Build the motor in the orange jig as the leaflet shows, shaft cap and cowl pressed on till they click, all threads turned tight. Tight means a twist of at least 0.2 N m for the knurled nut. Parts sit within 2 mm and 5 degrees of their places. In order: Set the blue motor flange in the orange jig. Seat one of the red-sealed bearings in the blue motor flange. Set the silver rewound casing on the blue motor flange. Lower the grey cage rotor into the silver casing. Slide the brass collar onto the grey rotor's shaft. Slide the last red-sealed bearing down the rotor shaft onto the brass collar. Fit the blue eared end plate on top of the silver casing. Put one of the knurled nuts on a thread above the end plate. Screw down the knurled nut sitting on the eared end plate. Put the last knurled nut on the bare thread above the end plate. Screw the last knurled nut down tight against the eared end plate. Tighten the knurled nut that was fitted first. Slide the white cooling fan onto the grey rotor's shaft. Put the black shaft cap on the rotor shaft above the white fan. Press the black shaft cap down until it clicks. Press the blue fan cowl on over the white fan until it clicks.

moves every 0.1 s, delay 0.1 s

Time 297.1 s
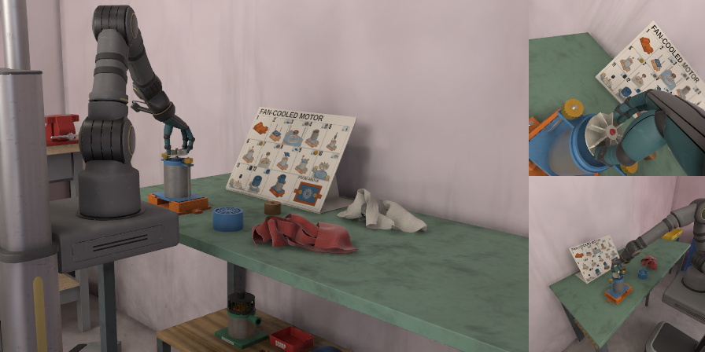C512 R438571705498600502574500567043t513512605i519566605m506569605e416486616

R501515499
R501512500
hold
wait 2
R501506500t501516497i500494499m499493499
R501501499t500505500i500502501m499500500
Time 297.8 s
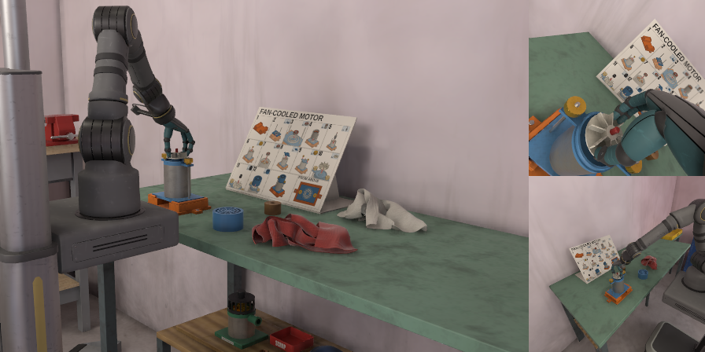C512 R438572705498600503574500567043t513512605i519566605m506569605e416486617

Rt500492501i500511501m499508501
R501499499t500487500i501514500m500510500
R501493500t500484499i501514499m500509500
R500483500t500487498i500506499m500504500
R500476500t500496499i500501500
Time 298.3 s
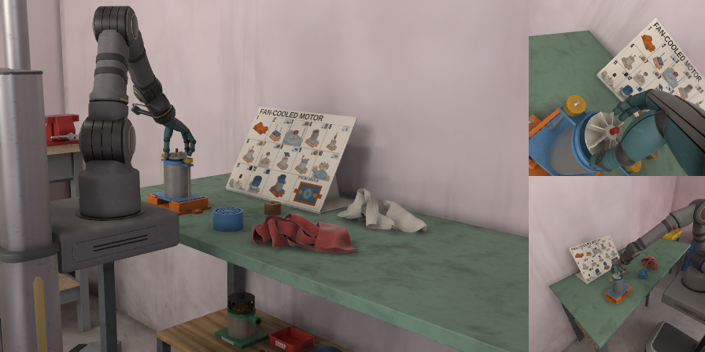C512 R438572705498600501574501567064t513502605i520579605m505579605e416486617

R501476499t500501500
R502483500
R501491500
hold
R501499499
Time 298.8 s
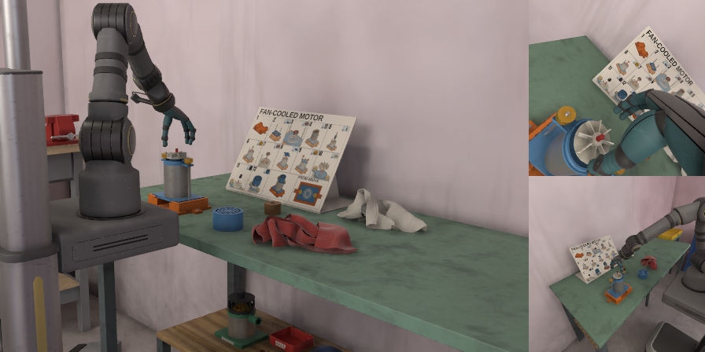C512 R438564705498600501574501567069t513498604i520580605m505580605e416485613

hold
hold
hold
R505491497500502500500t500503500i500497500m500497500
R512484493500504500500t500509500i500492500m500492500
R527488483500510500500t500513500i500488500m500488500
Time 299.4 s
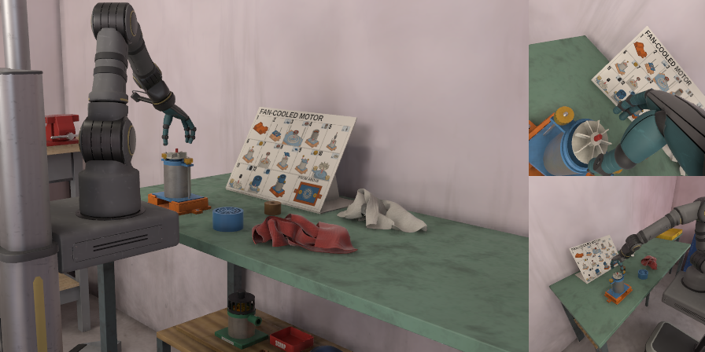C512 R439562705498600501575500566065t513500604i520578605m505578605e416484613

R542501472500516500500t500512500i500488500m500488500
R553512465499521500500t500511500i500488500m500488500
R556517463499523500500t500503500i500498500m500498500
R557519462499523500500t501512498i499495499m500495498
R557520462500523500500t500502500i500498500m500497500
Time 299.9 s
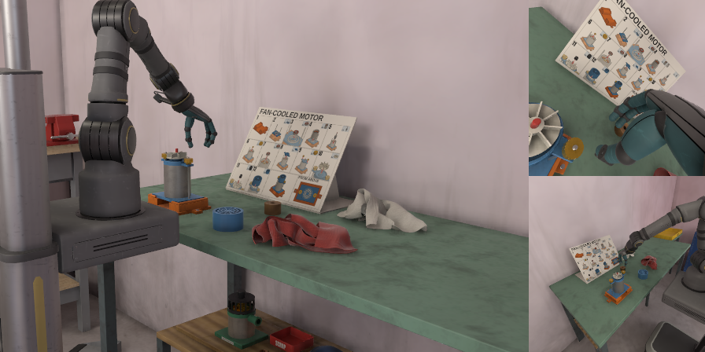C512 R457564692498600501589501545036t513515604i520564605m505564605e418483609

R558520462500523500500t500502500i500497500m500497500
R557520462500523500500t500511498i500492499m500493499
R557520462499523499500t500503500i500498500m500498500
R557520462499523499500t500497500i500502500m500502500
R557520462499523499500t499493501
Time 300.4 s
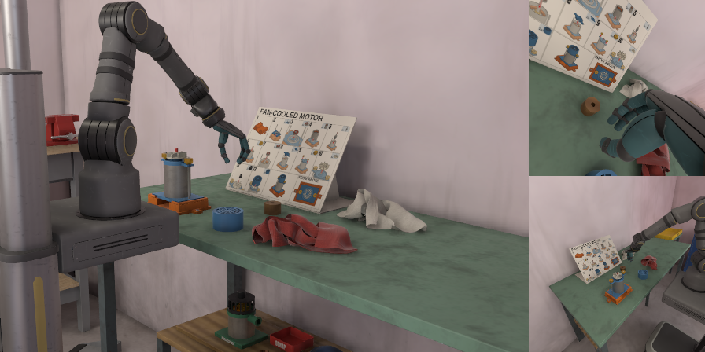C512 R481573676499600501599501512021t513524603i520557605m505558605e422484611

R557520462500523500500
R557520462500523500500
R557520462500523499500
R557520462500523499500
R557520462500523499500
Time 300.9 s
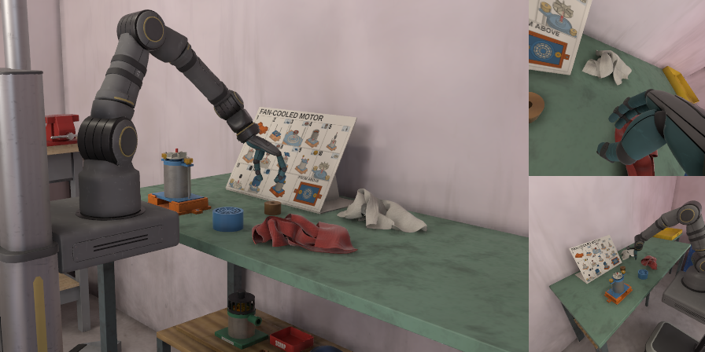C512 R505582660499600501598501478030t512518604i520561605m505561605e430489619

R557520462500523499500
R557520462500523499500
R557520462500523499500
R556520462500523500500
R556520462500523500500
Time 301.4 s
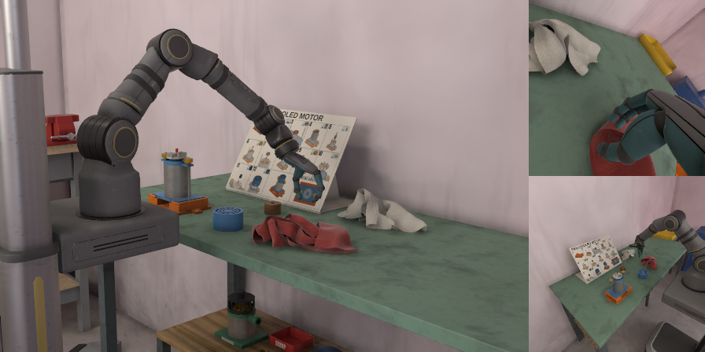C512 R530590643500600501584500446030t512518604i520561605m505561605e445499626

R556520462500522499500
R554523464500522499500
R549525467500520499500
R535527476500514499500
R520525486500508499500
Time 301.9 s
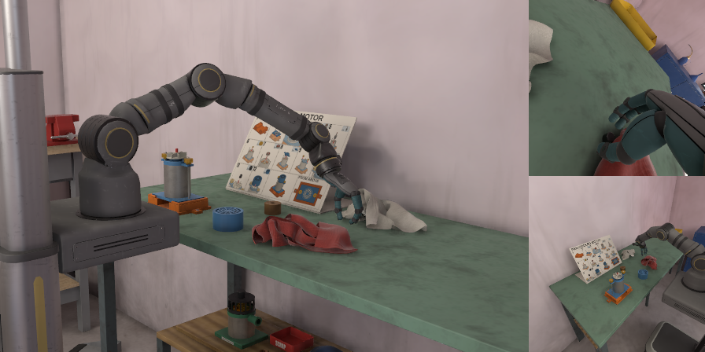C512 R553600628500600500563500422030t512518604i520561605m505561605e464519626

R509517495
R503509498
hold
R500500500
hold
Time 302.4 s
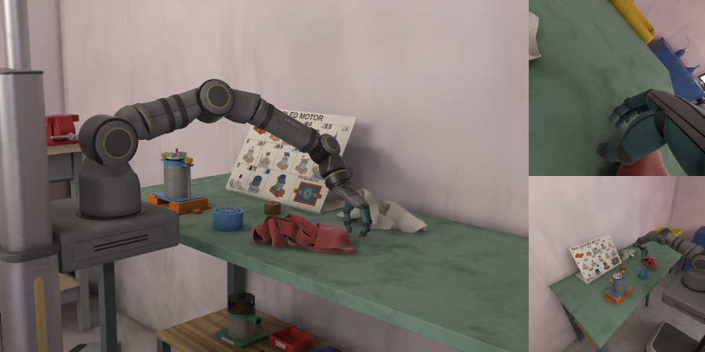C512 R556606625501600500559500419030t512518604i520561605m505561605e469528624

hold
hold
hold
hold
R499499501
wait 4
R497504497500500501500
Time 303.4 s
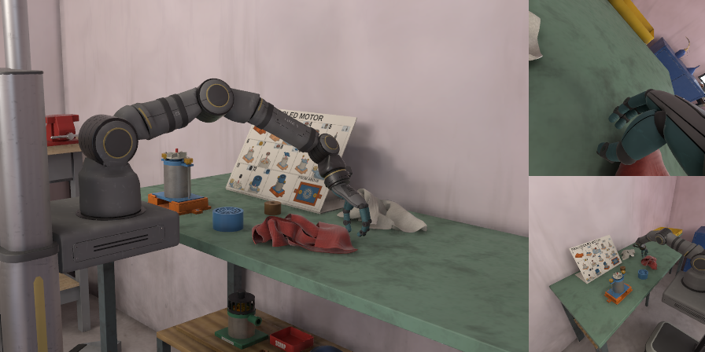C512 R556606626501600500559500419030t512518604i520561605m505561605e468528625

R494508495
R491509493500500501500
R489507492500500501500
R488504491
R489501492
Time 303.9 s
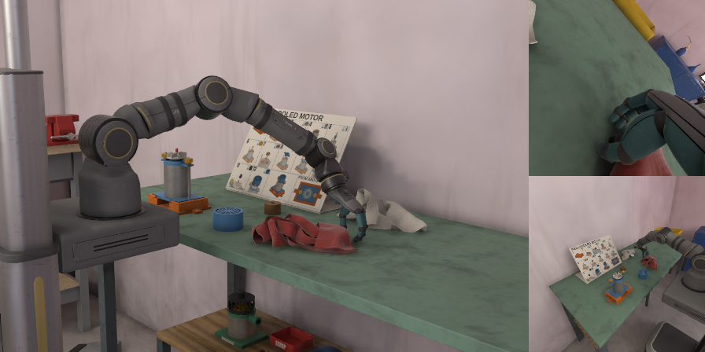C512 R553609623500600501559500419030t512518604i520561605m505561605e468526625

R493500495
hold
hold
R500500499
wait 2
Rt500505500i500496500m500496500
hold
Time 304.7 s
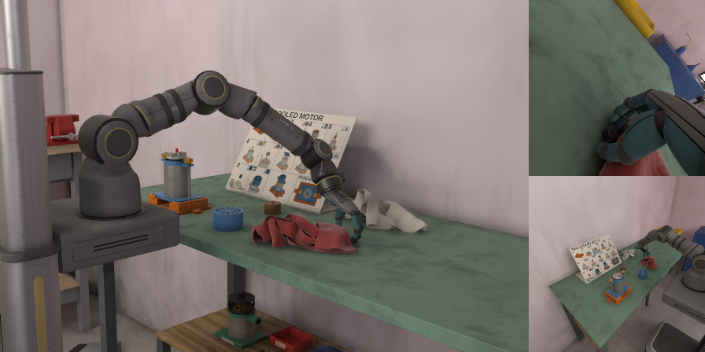C512 R550609622500600500559501419030t512518604i520561605m505561605e466523625

Ri500496500m500496500
Rt500504500i500496500m500496500
Rt500504500i500496500m500496500
Ri500496500m500496500
Rt500503500i500496500m500496500
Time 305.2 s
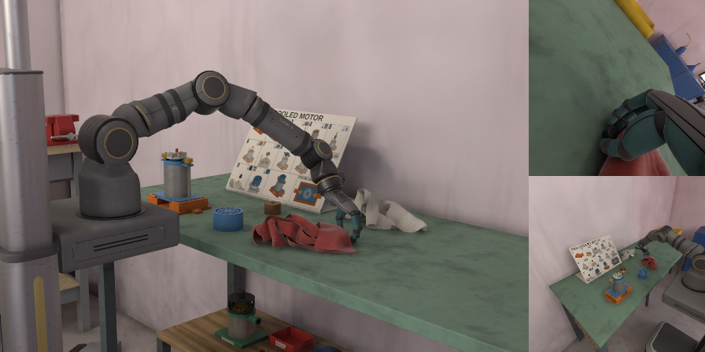C512 R550609622500600500559501419018t513524604i520555605m505555605e466523625

Rt500504500i500496500m500496500
Ri500496500m500496500
Rt500499500i500495500m500501500
Rt500502500i500499500m500499500
Rt500508498i499497499m500496499
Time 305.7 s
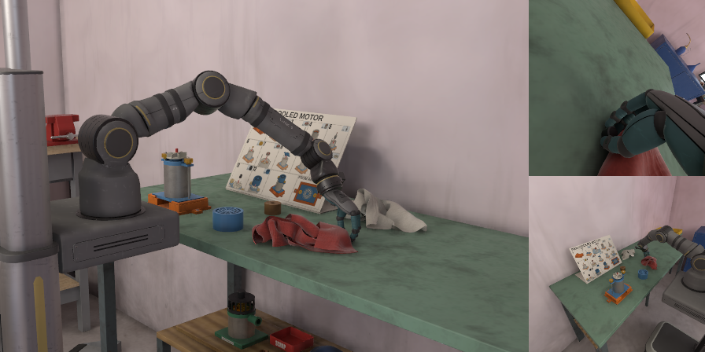C512 R550609622500600500559501419012t513526605i520549606m505551605e466523625

Rt501512497i499496498m500494498
Rt501510497
Rt501511497
hold
hold
R505496503
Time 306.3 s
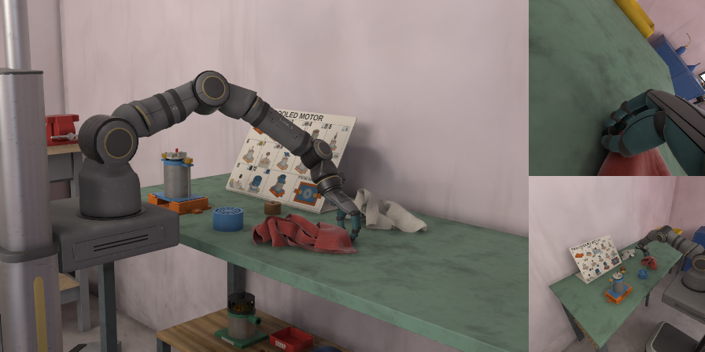C512 R550609622500600500559501419009t513528605i520549605m506550605e466523625

R510492507
R514491510
R514492511
R510495508
hold
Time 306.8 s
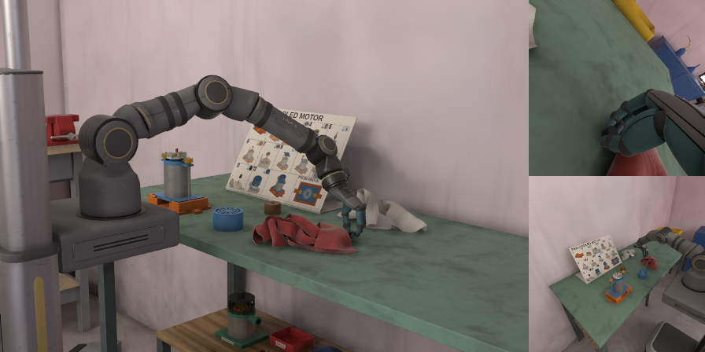C512 R554607625500600500559500419009t513528605i520549605m506551605e468526625

hold
hold
hold
R496497509500496500500
R492494519500492500500
R485489534500487500500
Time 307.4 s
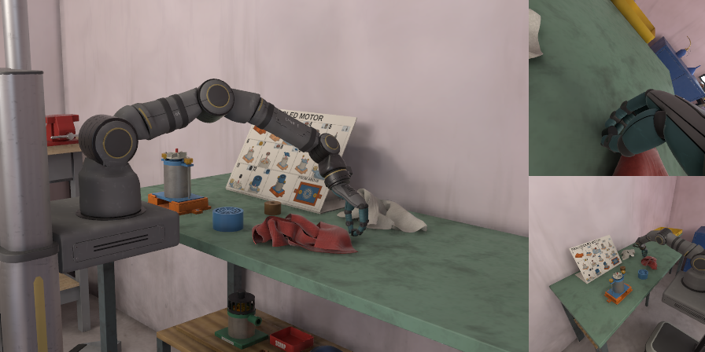C512 R555606626500600500560501420009t513528605i520549605m506551605e468527625

R480486545500483500500
R476483553500480500500e479477512
R475483556500478500500
R475483557500477500500
R475483557500477501500
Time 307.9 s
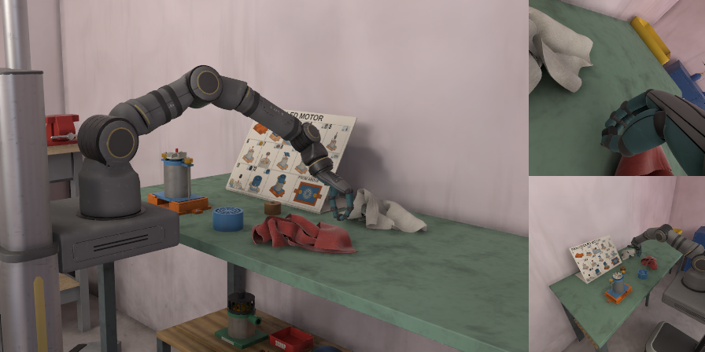C512 R547600645500600500578500437009t513528605i520549605m506551605e461519630

R474482557500477501500
R474482556500478501500
R473482555500478500500
R473482554501478500500
R470483551501477501500
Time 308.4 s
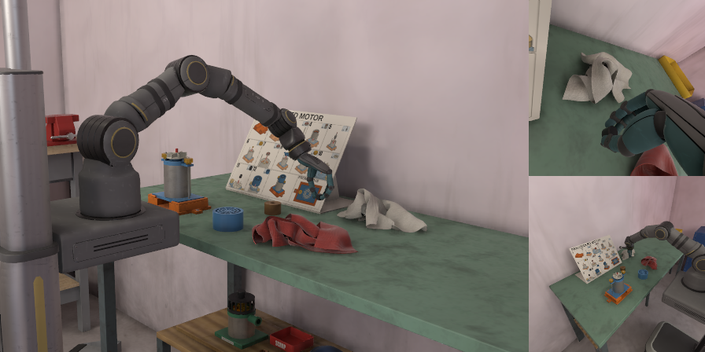C512 R536593670499600500594501467009t513528605i520549605m506551605e453514634

R468482547501477501500
R465482542500477500500
R463482538500478500500
R459483534500478500500
R457483530500478501500
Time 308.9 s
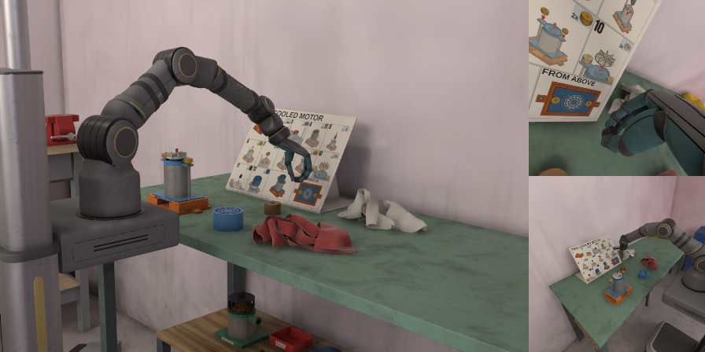C512 R522585690499600500600501500009t513528605i520549605m506551605e446508635

R454482525500478501500
R452482521500478501500
R449482517501477501500
R446483513501477501500
R443482509500477500500
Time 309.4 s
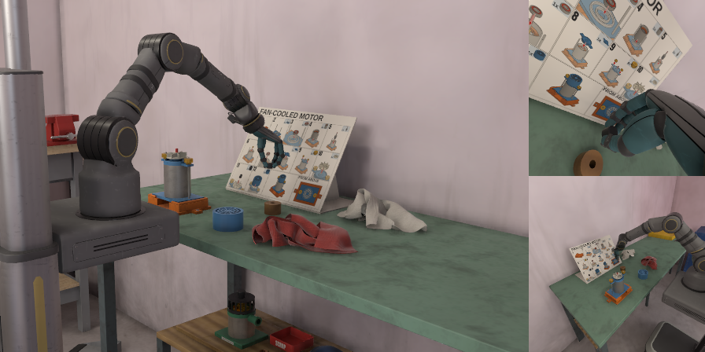C512 R502578701499600499595502533009t513528605i520549605m506551605e438499631

R440482505500478500500
R439482503500478501500
R439483501500478501500
R438483501500477501500t501512496i499494498m499494497
R438483501500477501500t501514495m499493497
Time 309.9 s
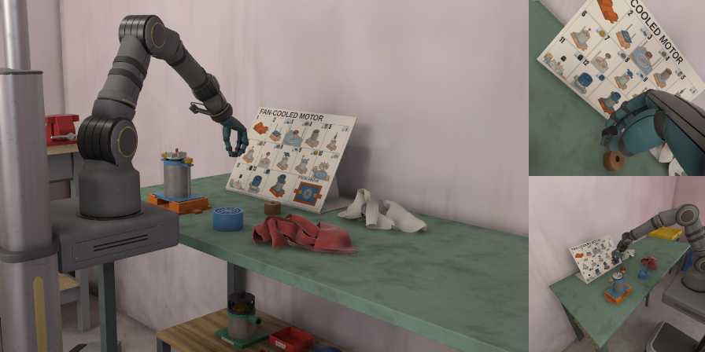C512 R476570704499600499578501562009t513528605i520549605m506551605e429490621

R438482501499478501500i499493498
R438483501499478501500
R439483501500478501500
R444486501500479501500
R458495500500485501500
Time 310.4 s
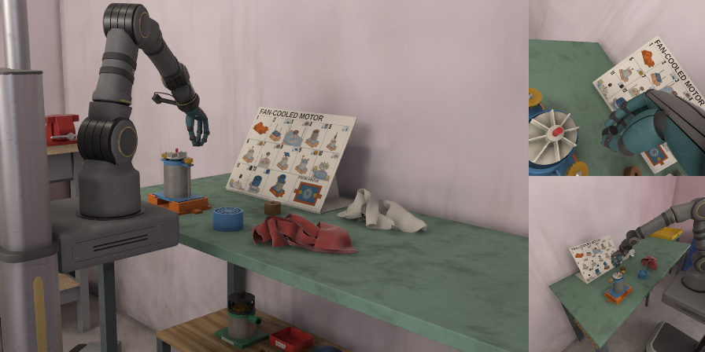C512 R449563705499600499554502584008t513529604i521549605m505550605e423485612

R474506500500491501500
R489509500t501509497i498495498m500495498
R497506500500498501500
R500502500
hold
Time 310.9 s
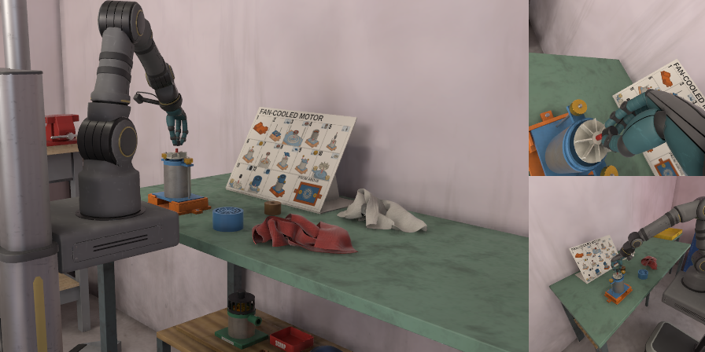C512 R438564705498600499541502591009t513528604i520549605m505550605e421484610

R501500500500500500500
hold
hold
R501501499501500498500
R501502499502500497500
R501504499503500497500
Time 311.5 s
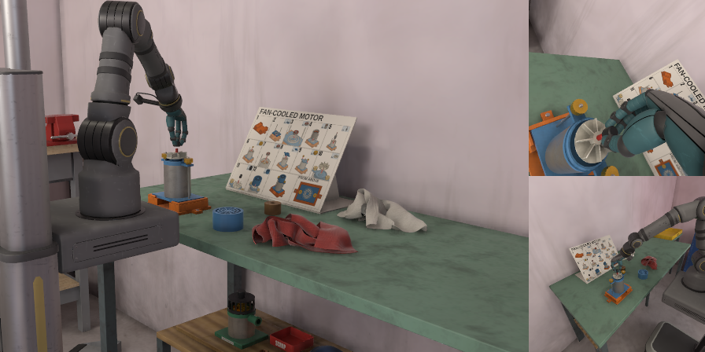C512 R438564705499600499541501591009t513528604i520549605m505550605e421484610

R501505499
R501506500
R501506500
hold
Rt500511497m500494498
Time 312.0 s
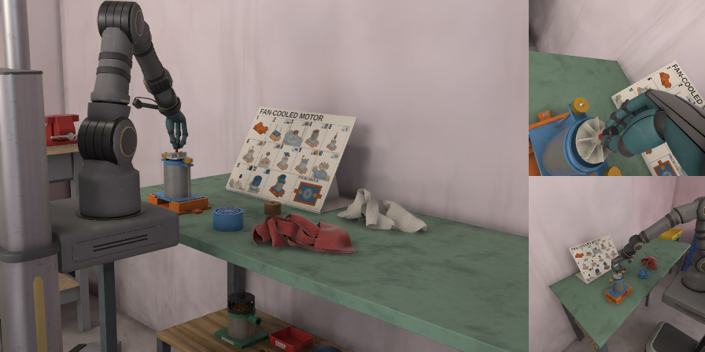C512 R438566705501600502541498591009t513528604i520549605m505550605e421484610

Rt500512496i499494498
Rt501514496i499493498m500493497
hold
hold
hold
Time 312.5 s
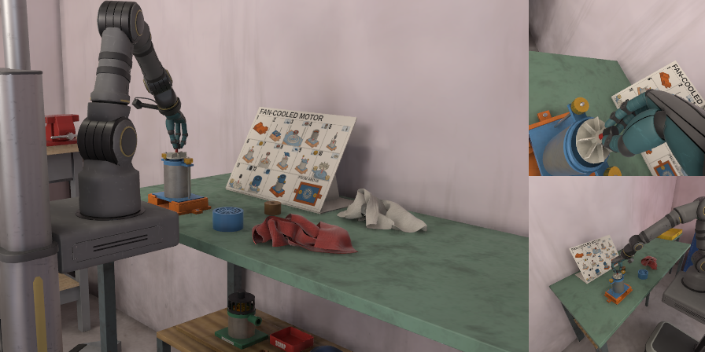C512 R438566705501600502541498591008t512529604i520549605m505550605e421484610

hold
R501501499
R501501500
hold
hold
hold
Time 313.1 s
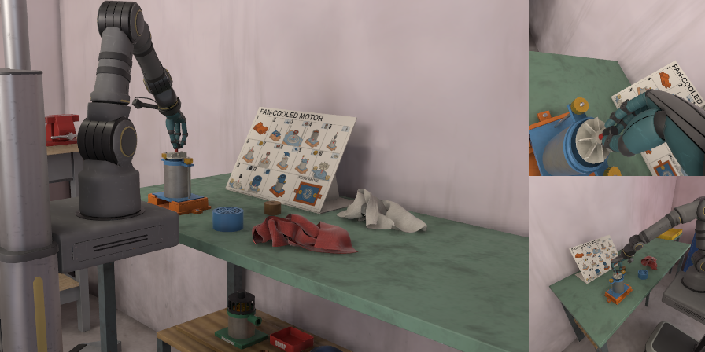C512 R438566705501600501541498591008t512529605i520548605m505550605e421484610

R500502500
hold
hold
R500502499
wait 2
R501502499
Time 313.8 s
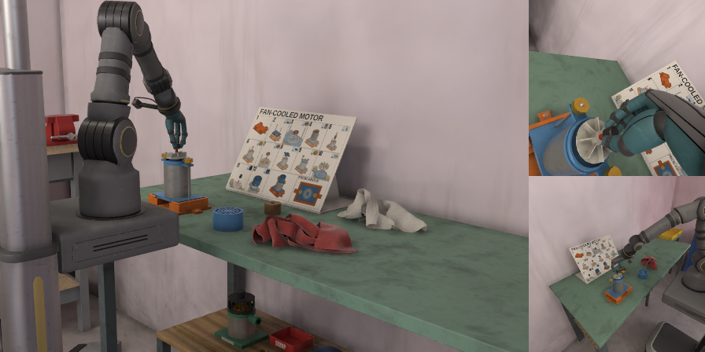C512 R437566705501600502541498591008t512529605i520548605m505550605e420484610

hold
R502502499
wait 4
R501502500
hold
R501503500
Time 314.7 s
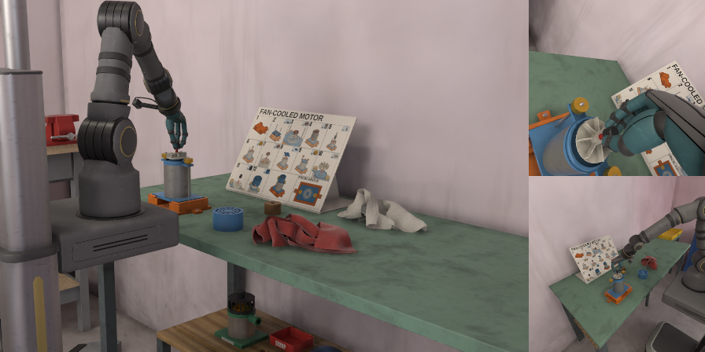C512 R438566705501600502541498591008t512529605i520548605m505550605e421484610

hold
hold
R501501499
R501498499
R501495499t503513495i498493497
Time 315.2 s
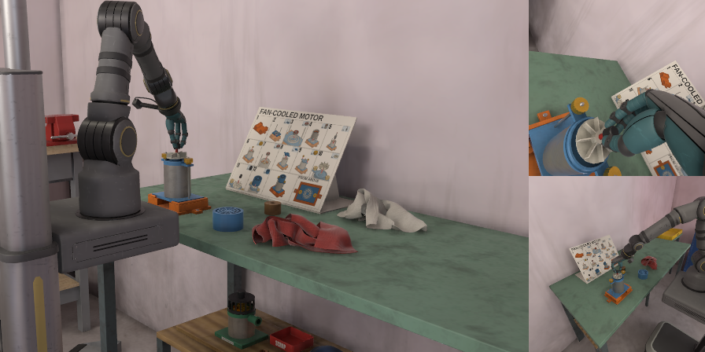C512 R438566705501600502541498591008t512529605i520548605m505550605e421484610

R501494499
R501494499
Rt501509497i499495498m500495498
hold
hold
